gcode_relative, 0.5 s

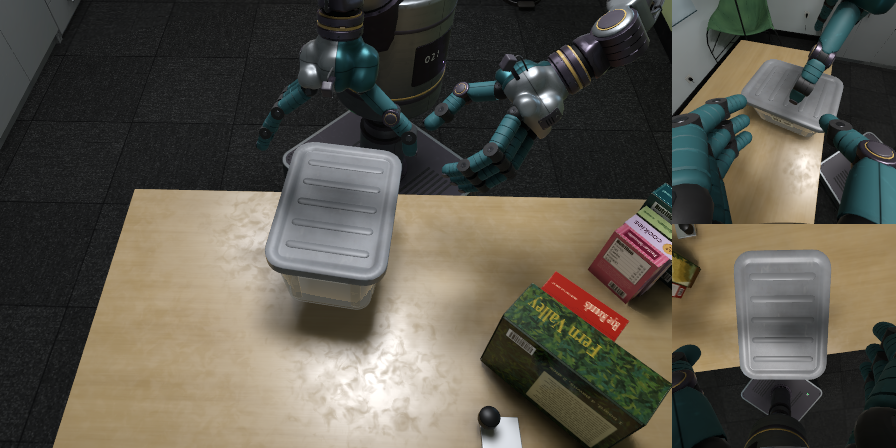R 358 -550 334, 19 -23 -96, -80 -60 -2, 202, tips 0 -150 208, 37 148 215, 0 148 215, -37 148 215. L 534 -408 362, -40 -71 -59, -87 49 0, 123, tips 0 77 232, 37 -74 234, 0 -74 235, -37 -74 235. Camera 947 -1080 1177, -43 38 -82, 68 73 -2

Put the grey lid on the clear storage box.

M2
